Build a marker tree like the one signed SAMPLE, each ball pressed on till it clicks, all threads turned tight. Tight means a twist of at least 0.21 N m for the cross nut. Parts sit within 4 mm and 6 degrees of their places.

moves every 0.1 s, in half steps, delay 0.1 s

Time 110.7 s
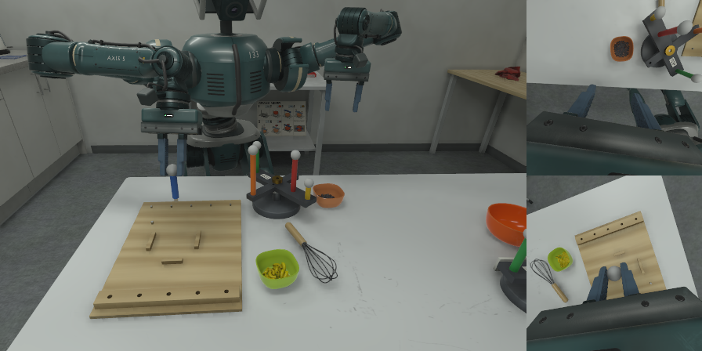C528 R451575396498591459400500504023e380525439 L551562467500600500401500512064e592514530

R567462598500484500500
R571468596501486498500e553462492
R573472592501486498500e562458493
R580478592502484501500
R581484590502484501500
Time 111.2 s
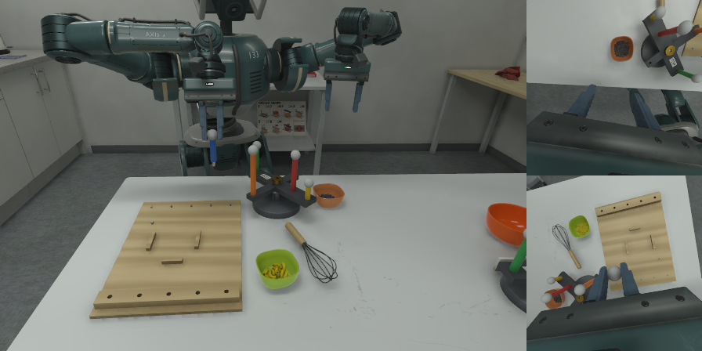C528 R471565423504591459401500490023e392516437 L551562467500600500401500512064e592514530

R585488588501486498500
R586492586501486498500e597470504
R590500584500486500500
R590508579500488500500
R593520574501488498500
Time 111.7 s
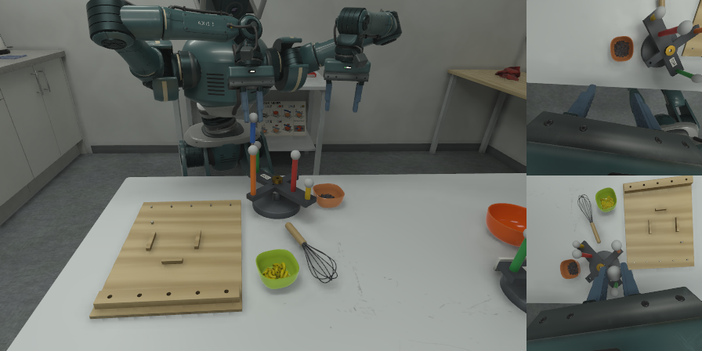C528 R491563444508591460402499478023e418508437 L551562467500600500401500512064e592514530

R593530567501488498500
R588548552501488498500e596514522
R577566532500490500500
R555578505501492498500
R537580485501492498500
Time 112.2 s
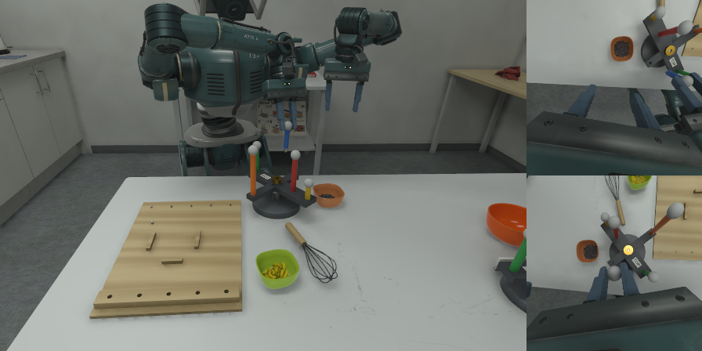C528 R516575460512592462405499468023e445511442 L551562467500600500401500512064e592514530

R519568479
R510546483
R503524490
hold
hold
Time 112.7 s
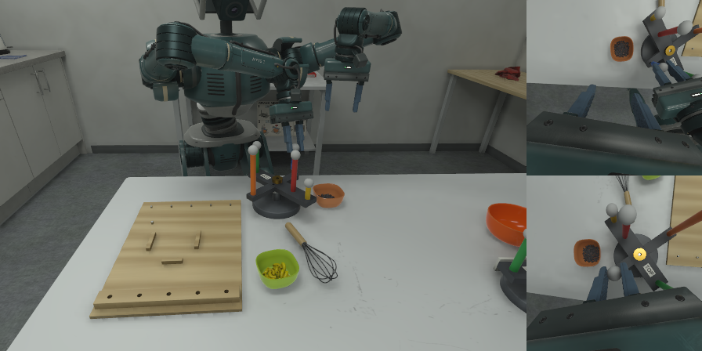C528 R520588456514592462406500465023e450519441 L551562467500600500401500512064e592514530

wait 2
R499502502498500499500
R500506504498500496500
R500510504498500496500
R499512502499500497500
R500514500
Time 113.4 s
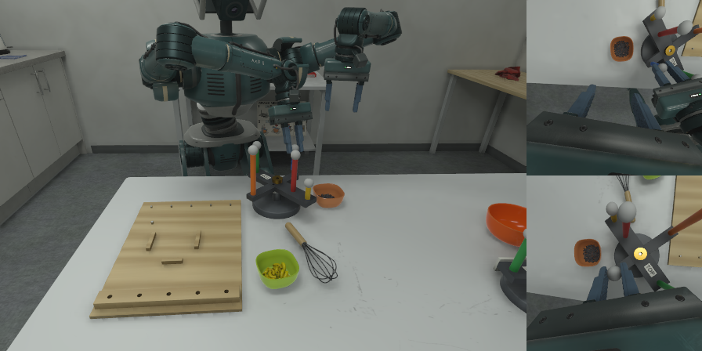C528 R520589456516591461406501465023e450520440 L551562467500600500401500512064e592514530

R500516500
R500518500
R500520500
R500514500
Re502494504
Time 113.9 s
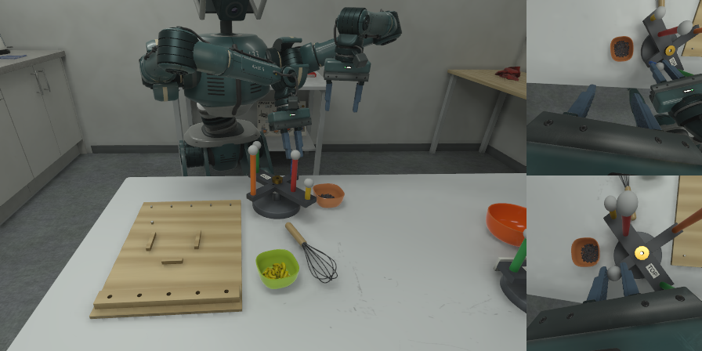C528 R520594456516591461406502465023e451522440 L551562467500600500401500512064e592514530

hold
R500504500500500500500
R500504500500500500513
hold
hold
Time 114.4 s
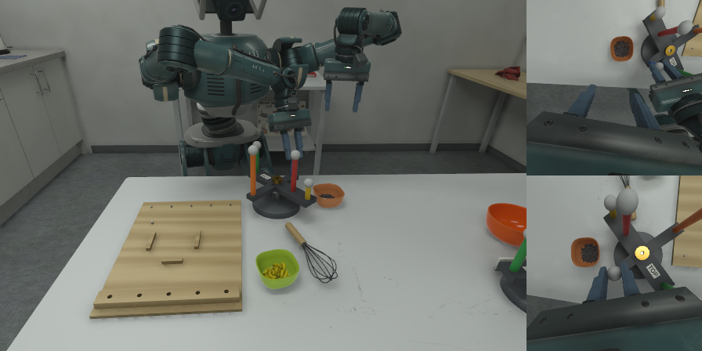C528 R520594456516590461406502465028e451521441 L551562467500600500401500512064e592514530

hold
hold
hold
R498480499
R494456499500500500540
R480432498500500500540
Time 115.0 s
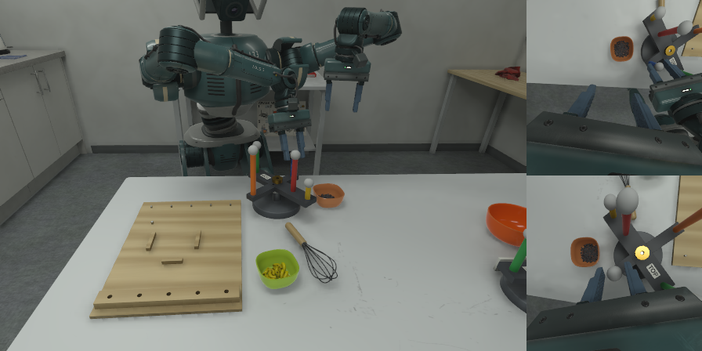C528 R520593456516591461406502465036e451521440 L551562467500600500401500512064e592514530

R466416498500500500540
R452408495500500500540
R440410492500500500540e429452498
R430418489499500502540
R422424486499500502538
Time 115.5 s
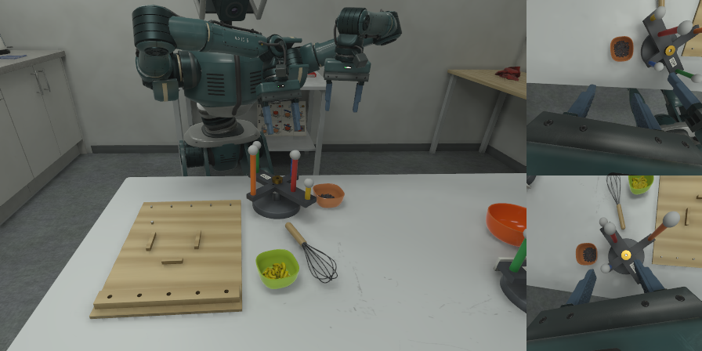C528 R510571455517590461406502465073e437510439 L551562467500600500401500512064e592514530

R416432480
R416442473
R425462465
R442480461
R467500462
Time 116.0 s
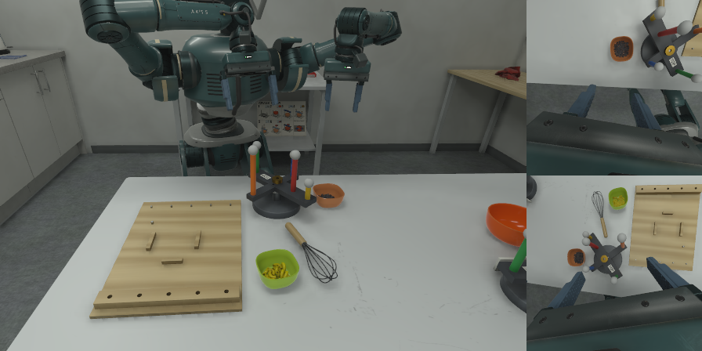C528 R491556451517590460407502465110e413506438 L551562467500600500401500512064e592514530

R489510468
R500510481e494502499
hold
hold
hold
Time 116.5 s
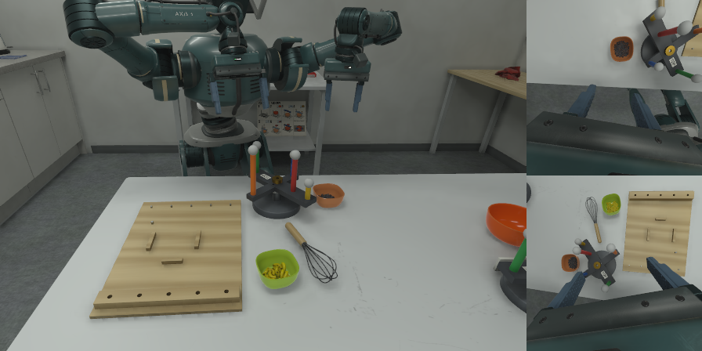C528 R485556443516590461406502465110e406508437 L551562467500600500401500512064e592514530

hold
hold
hold
hold
hold
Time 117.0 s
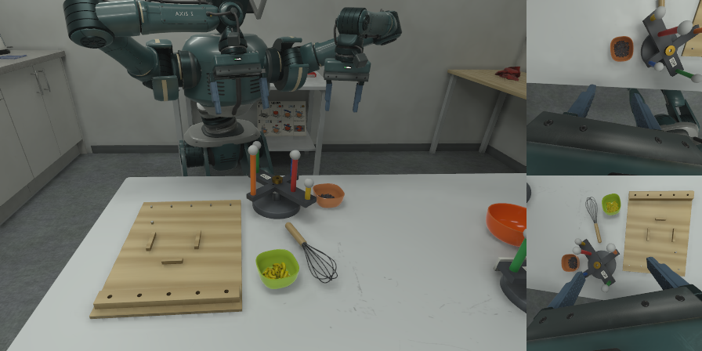C528 R485556443516590461406502465110e406508437 L551562467500600500401500512064e592514530

hold
hold
hold
hold
hold
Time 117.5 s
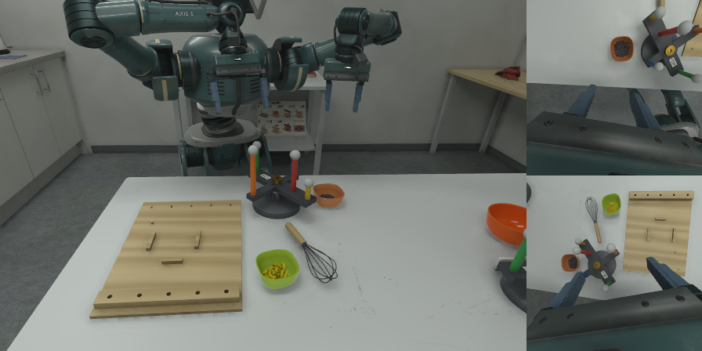C528 R485556443516590461406502465110e406508437 L551562467500600500401500512064e592514530

done
